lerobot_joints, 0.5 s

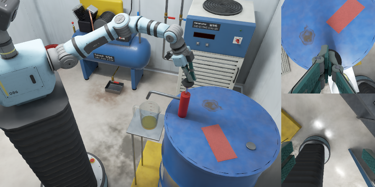R joints 70 0 45 0 -115 0, 553 -212 1126, 0 0 -100, 0 -100 0, 120. L joints -12 113 58 109 -68 1, 357 688 1274, 30 30 -91, 50 -86 -12, 0. Torso joints 488. Camera 952 134 1943, -64 32 -70, 46 89 -1
{"right_j1.pos": 69.8, "right_j2.pos": 0.0, "right_j3.pos": 45.1, "right_j4.pos": 0.0, "right_j5.pos": -115.0, "right_j6.pos": 0.0, "right_grip.pos": 100, "left_j1.pos": -12.0, "left_j2.pos": 113.3, "left_j3.pos": 58.3, "left_j4.pos": 108.6, "left_j5.pos": -67.5, "left_j6.pos": 1.2, "left_grip.pos": 0, "t1.pos": 487.7}

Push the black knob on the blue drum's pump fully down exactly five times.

{"right_j1.pos": 70.1, "right_j2.pos": -0.2, "right_j3.pos": 44.5, "right_j4.pos": -0.1, "right_j5.pos": -114.7, "right_j6.pos": 0.1, "right_grip.pos": 100, "left_j1.pos": -12.0, "left_j2.pos": 107.6, "left_j3.pos": 62.6, "left_j4.pos": 102.2, "left_j5.pos": -63.7, "left_j6.pos": 4.9, "left_grip.pos": 0, "t1.pos": 487.6}
